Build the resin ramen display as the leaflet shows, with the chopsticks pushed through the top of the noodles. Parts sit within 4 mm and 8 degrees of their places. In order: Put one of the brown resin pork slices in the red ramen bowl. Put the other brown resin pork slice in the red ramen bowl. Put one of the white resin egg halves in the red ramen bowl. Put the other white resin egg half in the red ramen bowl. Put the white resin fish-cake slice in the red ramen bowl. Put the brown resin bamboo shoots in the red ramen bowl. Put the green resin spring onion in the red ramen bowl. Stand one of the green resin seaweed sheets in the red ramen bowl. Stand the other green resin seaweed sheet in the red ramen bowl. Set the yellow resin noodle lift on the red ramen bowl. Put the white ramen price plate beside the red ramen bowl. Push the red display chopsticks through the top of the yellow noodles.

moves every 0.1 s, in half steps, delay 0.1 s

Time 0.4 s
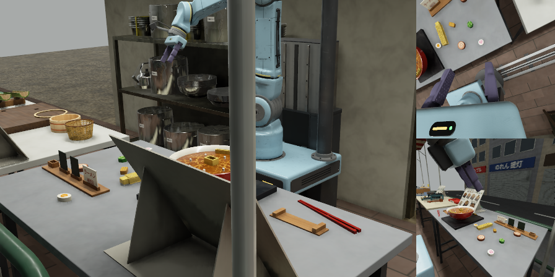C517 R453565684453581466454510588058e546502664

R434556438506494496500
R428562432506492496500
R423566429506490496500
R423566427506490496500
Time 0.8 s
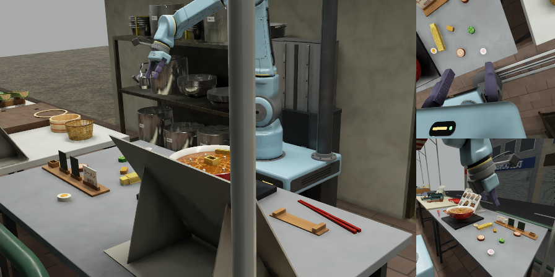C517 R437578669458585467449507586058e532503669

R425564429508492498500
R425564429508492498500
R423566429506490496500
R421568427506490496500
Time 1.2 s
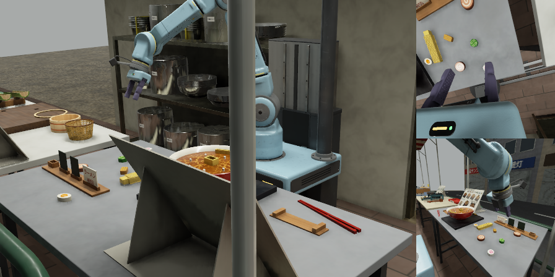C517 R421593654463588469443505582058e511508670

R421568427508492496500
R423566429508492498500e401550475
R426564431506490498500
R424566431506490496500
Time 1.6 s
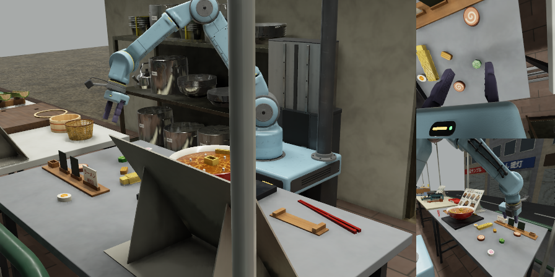C517 R404607638468590472438502578058e489519665

R428564430508492496500
R434556440508492498500
R446544452506494498500
R463532465504496500500
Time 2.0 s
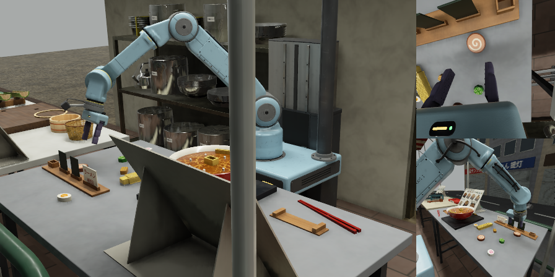C517 R390620625472593475433501575058e473533654

R479518481
hold
R498500500500500500500
hold
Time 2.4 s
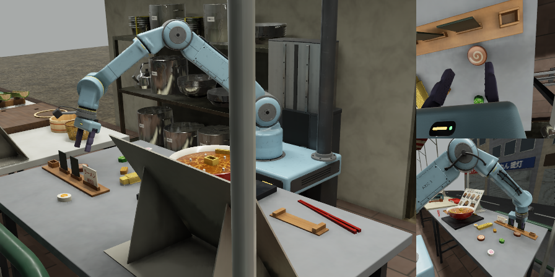C517 R387622622472593475433500574058e471536652

hold
R498514500
R496532500500502500500
R494550498500504500500
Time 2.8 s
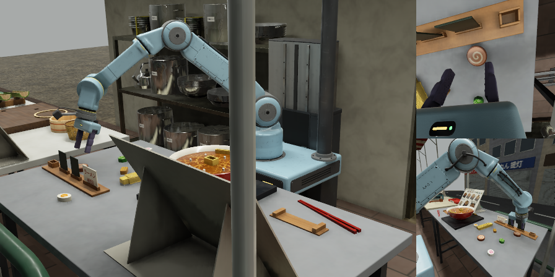C517 R387625622472593475433500574058e469537652

R494560498500504500500e474528503
R494556496
R492544494498502500500
R494526494
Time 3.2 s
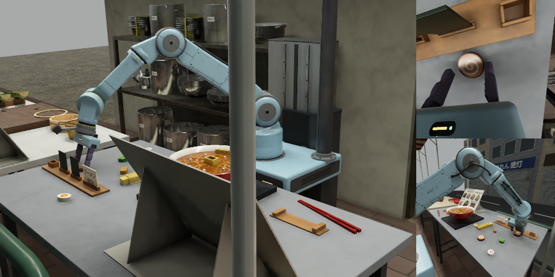C517 R385637621472593476435500576058e464543651

hold
hold
hold
R500500500500500500481
R502500498
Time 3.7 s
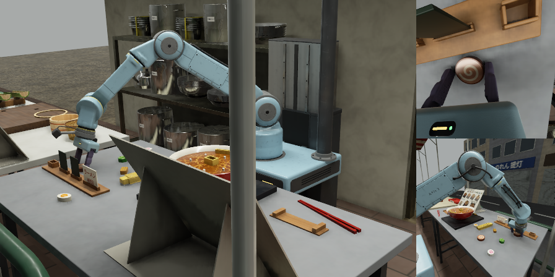C517 R385638621472593475435500576058e463544651

hold
R502500498
R502500498
hold
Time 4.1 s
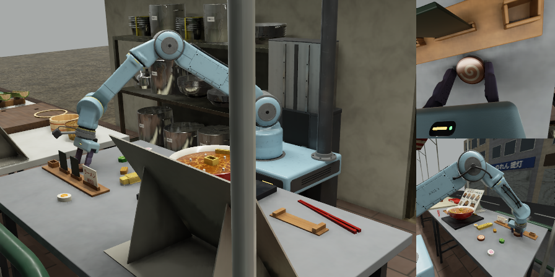C517 R385638621472593475435500576048e464544651

hold
R500498500
R500494498
R506480496
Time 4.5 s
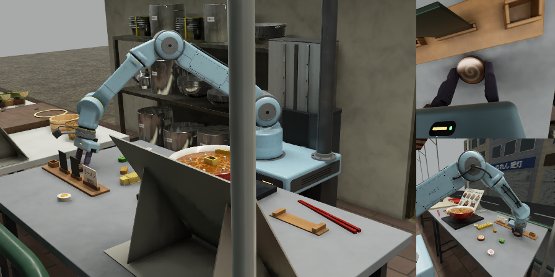C517 R385638620472593475435500576047e464544651

R518466489500498500500
R547462472500494500500
R576464455500488500500
R594464445500486500500
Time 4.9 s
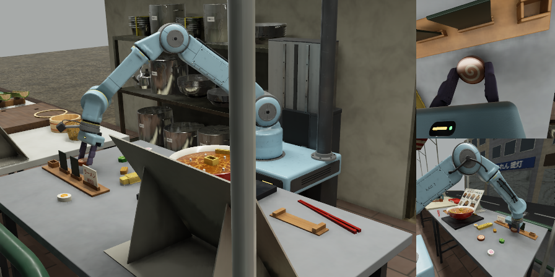C517 R395630615472593474431500573047e471535649

R600462440500486498500
R602460440500486498500
R604460438500486498500e568450488
R604460438500486500500e568456488
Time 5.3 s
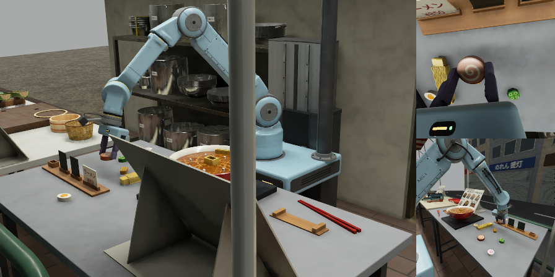C517 R418622602476593471424500565047e486523645

R602460438502484500500e570460486
R602460440502484498500
R602462440500486498500
R604464438500486498500
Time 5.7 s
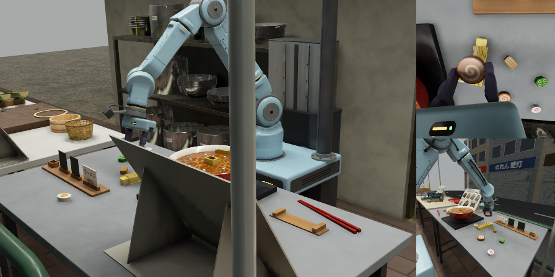C517 R440613588479593469417500556047e502515642

R606468438500486500500
R604476438500486500500
R606484438500484500500
R598494443500486500500
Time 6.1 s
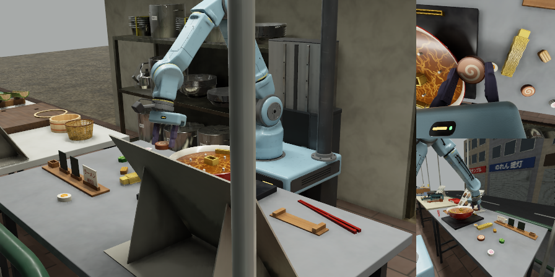C517 R464608575483593467411500546047e515510639

R588498449498488500500
R559508464498490498500
R533514481
R514510492500498500500
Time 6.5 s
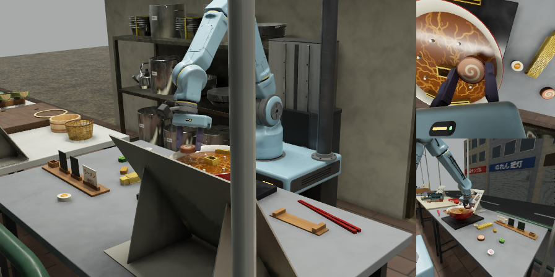C517 R478609567486593465408501540047e520510636

hold
hold
hold
hold
R498504502500502500500
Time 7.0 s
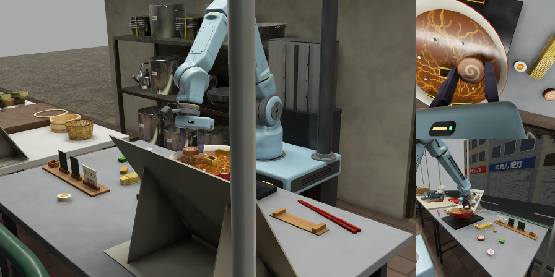C517 R478609566485593465408500539047e520510636

R498508504500506500500
R500510506500506500500
R500510504500506500500
R498512504500506500500
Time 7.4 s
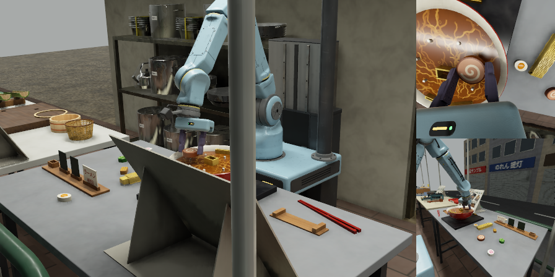C517 R478611567484593466410500543047e520510635

R498512506500506500500
R498510504e504502492
R498508502500502500500e506502490
R500510500e502502490
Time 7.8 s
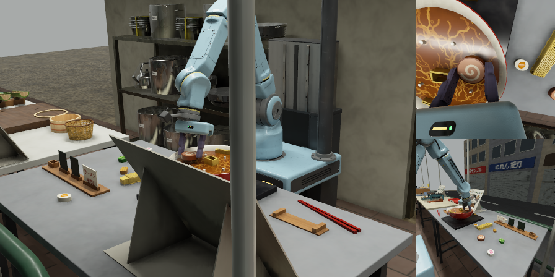C517 R477614568483593466411500546047e521511633

R500510502e500502492
R500512500e500502492
R500510500e500504492
R500506500e500502496
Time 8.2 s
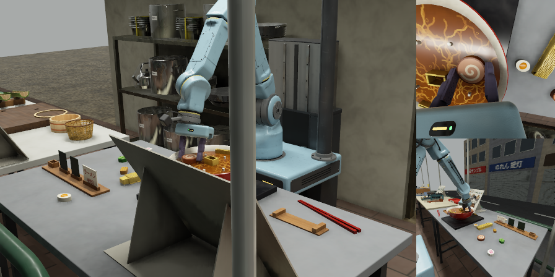C517 R478616568483593466411500546047e521511631

Re500500498
hold
hold
R500502500500500500510
R500500500500500500506
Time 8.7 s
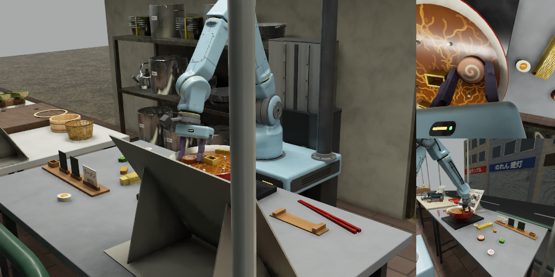C517 R478616568483593466411500546048e521511631

R498500500
hold
R498500502
R498498502
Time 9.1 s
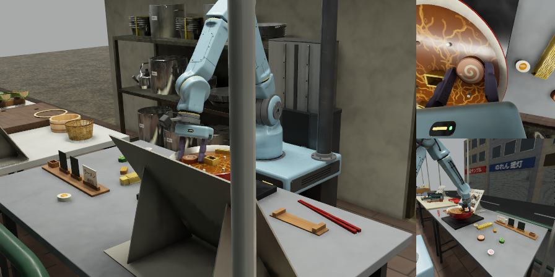C517 R477616568483593466411500546054e521511631

R498490500
R500480500
R500468504502496500500
R496460508504488502500
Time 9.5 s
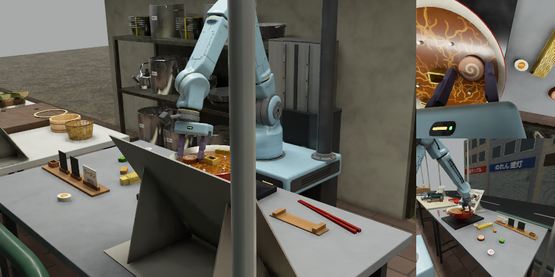C517 R477612569483593467411500545054e522510634

R489468520510470504500
R483480537516450505500
R480490545518438507500
R480494547518434507500
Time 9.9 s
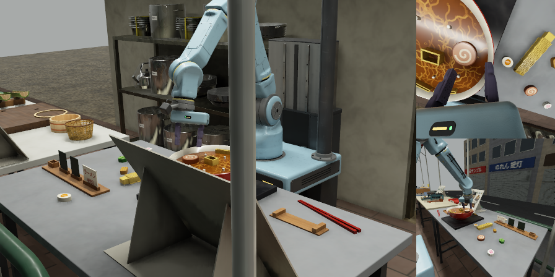C517 R474607576490595472401493513054e521509639

R480500549516432505500
R480506551514430502500
R480514549510432498500
R480522547506432496500
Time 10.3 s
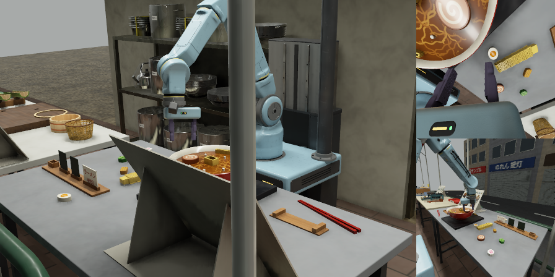C517 R470608586501598479408492461054e515509643

R482526547502432494500
R484524545502430494500
R483524543502430494500
R483524543502430494500
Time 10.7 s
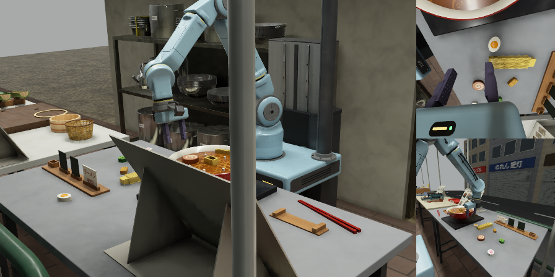C517 R466613596515598484440497420054e505512646

R483524543502430494500
R483524543504430494500
R482524545504428494500
R482524545502430494500
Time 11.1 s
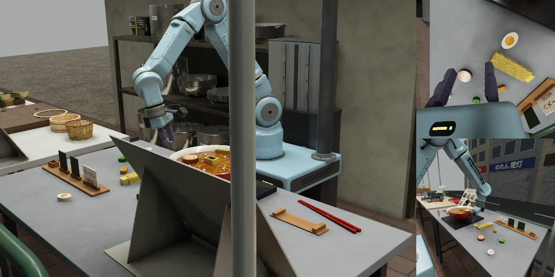C517 R462618606525597497490500401054e496516647

R482524547502430492500
R480524547504430494500e464520511
R480524547504434494500
R480522545502442494500
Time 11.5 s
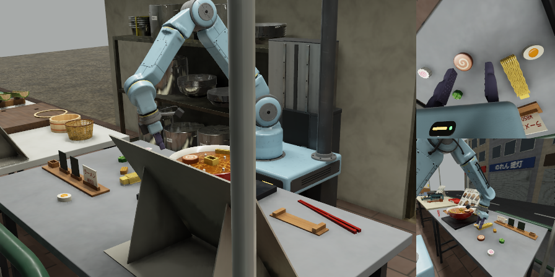C517 R458624616528595513541501409054e489521650

R485518533502456496500
R491512522502472498500
R494506512500486500500
hold
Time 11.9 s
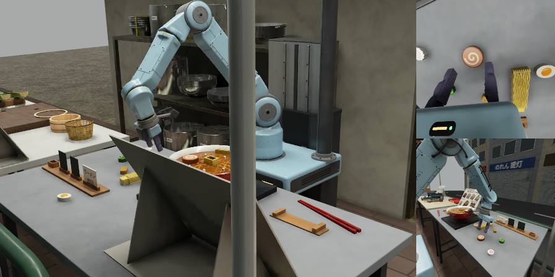C517 R455626621526595520562500421054e486522650

hold
hold
R500500502500512500500
R498500504500524500500
R496500504500540502500
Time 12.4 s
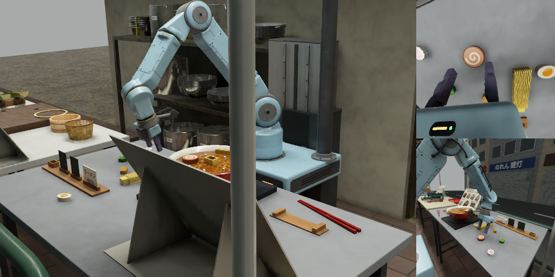C517 R455626622527595518557500418054e486522651

R494500504500552504500
R494500508500562504500
R492500508498566502500
R492500506498570502500
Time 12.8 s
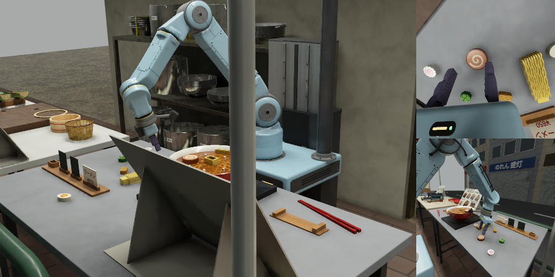C517 R454627623530595507519501402054e487521653

R492500506498570504500
R490500506500570504500
R490500506500568502500
R490500506498568502500e512490514
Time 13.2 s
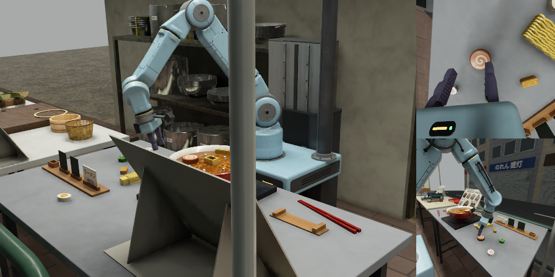C517 R452627624527596491466500406054e489519655

R490498508498568504500e514488514
R490500508500568504500e518488507
R490500506500570504500
R488500508498568504500
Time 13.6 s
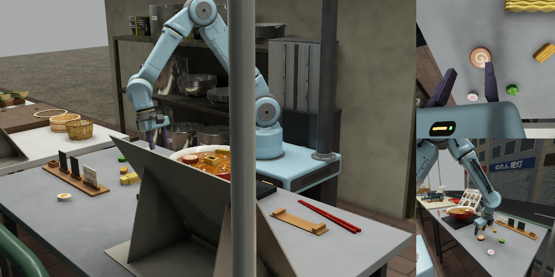C517 R450627626515596479423498436054e493517657

R488502510498568502500
R488510510496568500500
R488520510496566498500
R490534508494556496500
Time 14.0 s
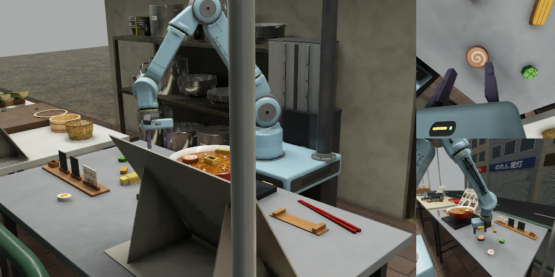C517 R447628628501596472401497484054e495516656

R494544504492544494500
R496544500492526496500
R498534494496510498500
R500518494
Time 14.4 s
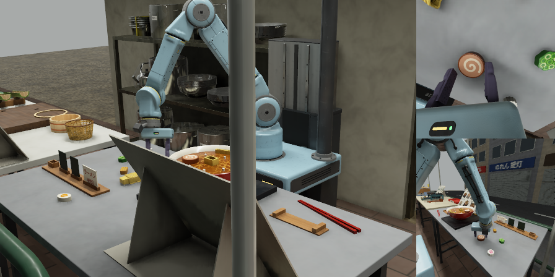C517 R446637629496595468401500513054e488520658

hold
hold
hold
R502500500500500500483
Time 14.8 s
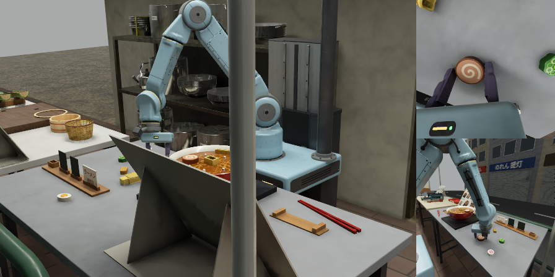C517 R446638628496595468401500513054e487520657

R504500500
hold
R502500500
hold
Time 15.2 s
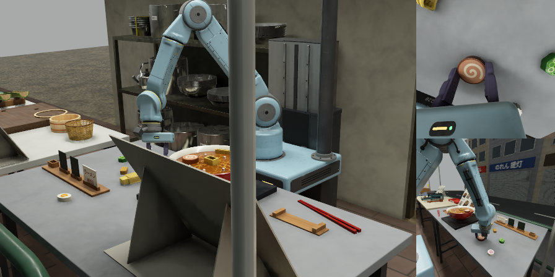C517 R446638628496595468401500513045e488520658

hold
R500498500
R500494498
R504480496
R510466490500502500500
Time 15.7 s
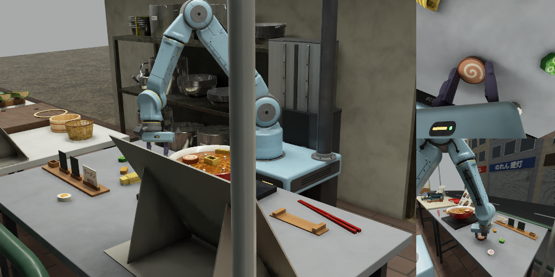C517 R447636628496595468401500513045e490519657

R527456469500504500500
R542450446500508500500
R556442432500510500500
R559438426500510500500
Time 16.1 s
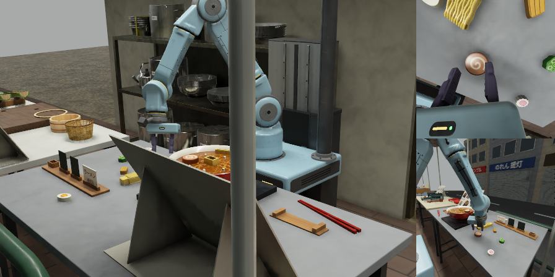C517 R455625617494595468402500519041e504512651

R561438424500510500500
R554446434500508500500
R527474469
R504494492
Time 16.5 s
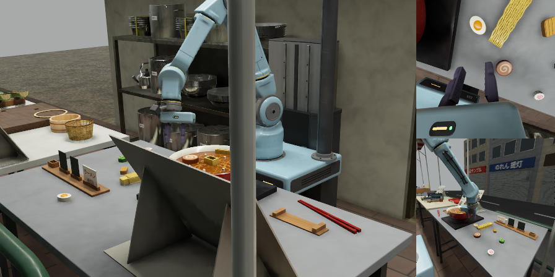C517 R466615605492595469403500524037e518507649

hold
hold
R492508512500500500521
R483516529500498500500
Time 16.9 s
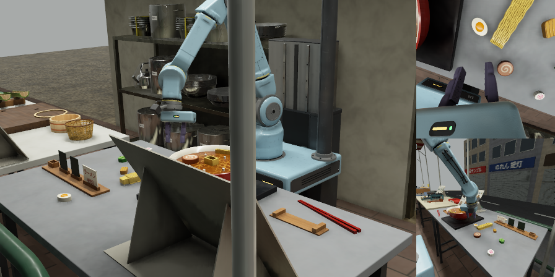C517 R465615606492595468403500524037e517508649

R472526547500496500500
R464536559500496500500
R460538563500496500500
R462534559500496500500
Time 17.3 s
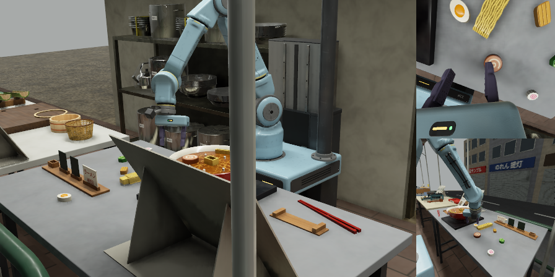C517 R457622618493595468402500521058e508510651

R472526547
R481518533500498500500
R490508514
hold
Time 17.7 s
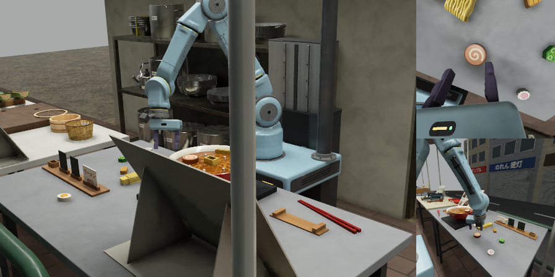C517 R453627625494594468402500519058e502513654

hold
hold
R500516496500500500497
R500530492
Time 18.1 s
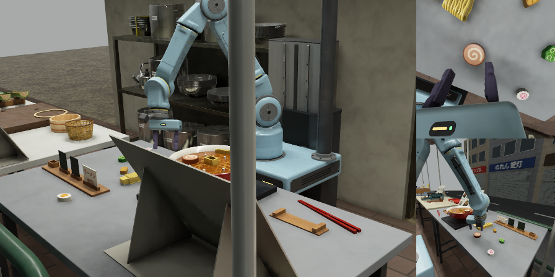C517 R453628625494594468402500519055e501513654

R498540488
R498544486
R498540488500498500500
R500528492
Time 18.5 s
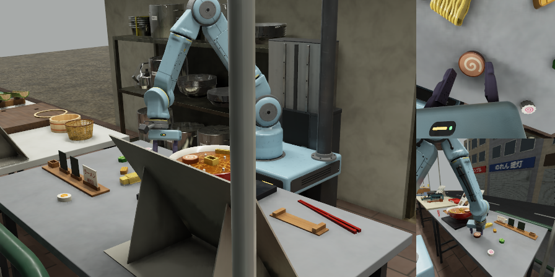C517 R452637622494595468402500519055e493518653

R500512496
R500504498
hold
hold
R502500500500500500482
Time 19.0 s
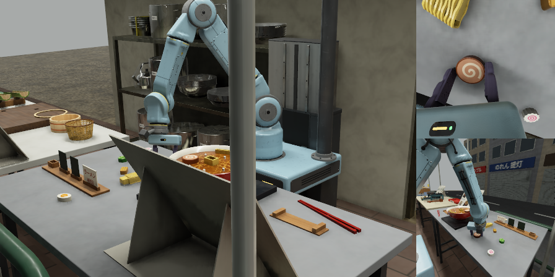C517 R452639621494595468402500518055e491519653

hold
R504500500
hold
hold
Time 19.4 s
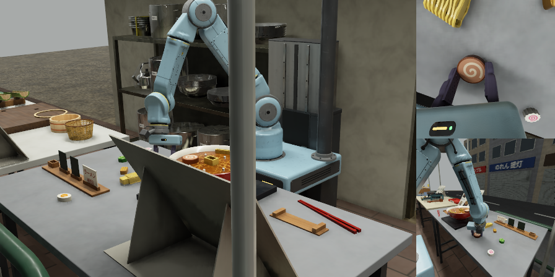C517 R453639621494595468402500518045e491519653

hold
R500498498
R500494498
R504480496
R510462490500502500500
R527448467500504500500
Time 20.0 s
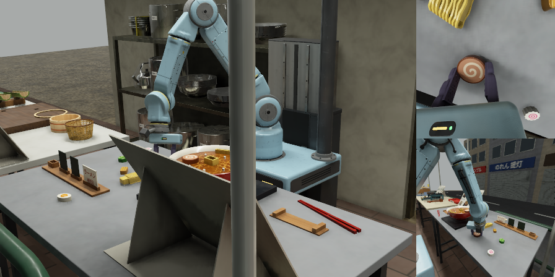C517 R453635621494595468402500519045e496516651

R544440442500506500500
R558432428500508500500
R561426424500510500500
R563424422500510500500
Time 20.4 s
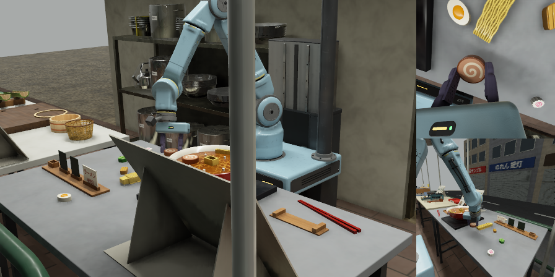C517 R464621608492594468403500524045e515509647

R561428422500510500500
R561438420500510500500
R565450418500510500500
R563488422500510500500
